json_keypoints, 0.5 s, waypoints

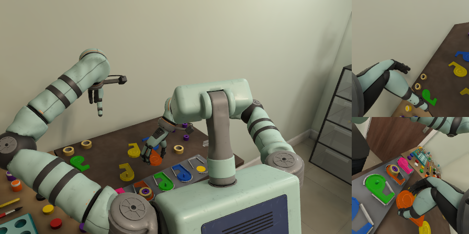R 470 37 69, 0 -1 -100, -18 98 -1, 44, tips 13 10 104, 18 66 106, 3 67 105. L 576 204 253, 0 0 -100, -100 0 0, 81, tips 13 10 103, 18 -89 104, 3 -90 105. Base. Camera -262 341 689, 78 -40 -49, -43 -90 6
{"right": {"points": [469.7, 37.4, 188.9, 475.7, 5.2, 69.1, 464.0, 68.2, 68.7], "thumb": [12.6, 9.8, 104.3], "index": [17.5, 66.5, 105.5], "middle": [3.5, 66.7, 104.8]}, "left": {"points": [576.6, 203.7, 373.0, 526.0, 203.8, 253.1, 626.6, 203.9, 252.8], "thumb": [12.7, 10.3, 103.3], "index": [17.8, -89.1, 104.2], "middle": [3.4, -89.6, 105.2]}, "base": [0.0, 0.0, 0.000]}

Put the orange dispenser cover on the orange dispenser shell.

{"right": {"points": [383.0, 99.0, 181.2, 388.2, 74.4, 61.3, 378.4, 122.8, 61.1], "thumb": [13.7, 27.0, 102.1], "index": [17.0, 55.1, 104.1], "middle": [3.8, 61.6, 104.1]}, "left": {"points": [576.6, 203.9, 373.0, 526.0, 204.0, 253.2, 626.6, 204.1, 252.9]}}
